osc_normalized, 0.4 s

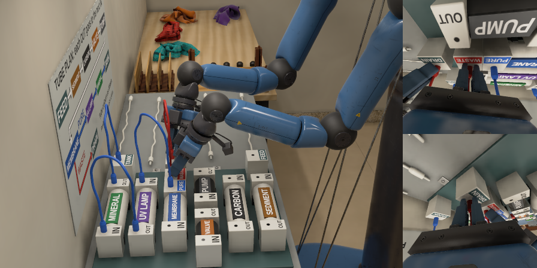R 612 5 92, 32 39 -86, -78 63 0, 13. L 621 102 93, 46 -22 -86, 43 90 0, 13. Base. Camera 770 1288 848, -16 -86 -48, -98 20 -3

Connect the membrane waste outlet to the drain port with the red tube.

[-0.004, 0.007, 0.079, 0.021, -0.020, -0.009, 0.99, -0.001, -0.003, 0.080, -0.012, -0.018, 0.005, 1.00, 0.000, 0.000, 0.000]
